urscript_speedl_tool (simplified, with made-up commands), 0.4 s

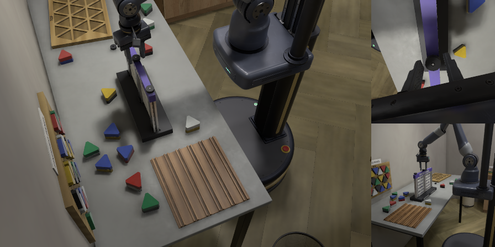R -177 910 917, 1 100 0, -83 0 -56, 40. Base. Camera 1167, -1 82 57, 100 1 0

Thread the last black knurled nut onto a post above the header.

speedl(in_tool([-0.029, 0.007, -0.089, 0.00, 0.00, -0.09]), a=5)
rq_move(163)
set_base([0.000, 0.000, 0.000])
